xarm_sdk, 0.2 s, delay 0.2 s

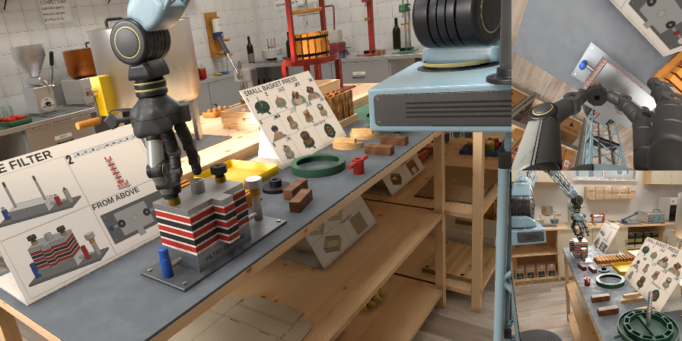R 527 410 194, 0 -1 -100, 43 -90 0, 30, tips 0 -27 175, 30 95 176, 0 26 178, -30 94 176. Base. Camera -110 1036 472, 54 -79 -30, -84 -52 -13
arm.set_servo_cartesian([527.3, 409.7, 193.7, 179.7, 0.2, 25.4])
arm.set_gripper_position(166)
arm.move_thumb(0.0, -27.1, 175.5)
arm.move_index(30.3, 95.2, 175.9)
arm.move_middle(0.0, 26.0, 178.0)
arm.move_ring(-30.3, 93.9, 176.1)
base.move(0.0, 0.0, 0.0)

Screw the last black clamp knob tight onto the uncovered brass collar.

arm.set_servo_cartesian([528.3, 410.2, 194.0, 180.2, 0.2, 30.7])
arm.set_gripper_position(177)
arm.move_thumb(0.0, -28.1, 175.5)
arm.move_index(30.3, 95.0, 175.9)
arm.move_middle(0.0, 27.0, 178.0)
arm.move_ring(-30.3, 94.0, 176.0)
